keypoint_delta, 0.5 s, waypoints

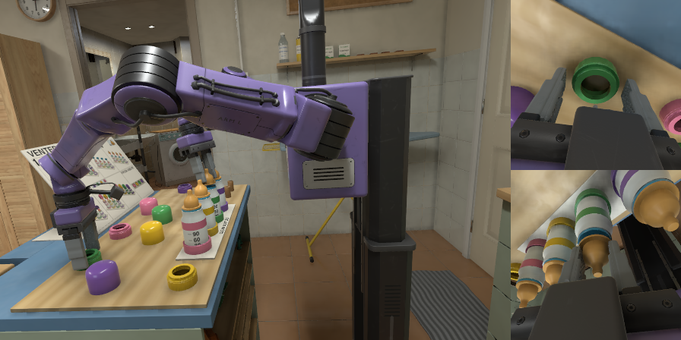R -155 197 799, 20 97 -13, 55 0 83, 32. L -413 310 606, 0 100 0, -20 0 98, 72. Base. Camera 344, -2 23 97, 100 8 0

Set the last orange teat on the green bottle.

R500509499491501489508501514 L500509500507499460491499539 B500500500
